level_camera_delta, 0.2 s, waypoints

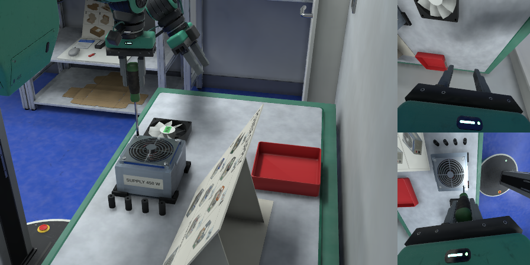R -161 532 1132, 0 100 0, -100 0 8, 29. L 6 593 1361, 54 82 -17, 30 0 95, 50. Base. Camera 795, 0 52 86, 100 0 0

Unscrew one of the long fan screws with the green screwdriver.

R499500500500500500471 L499499500 B500500500
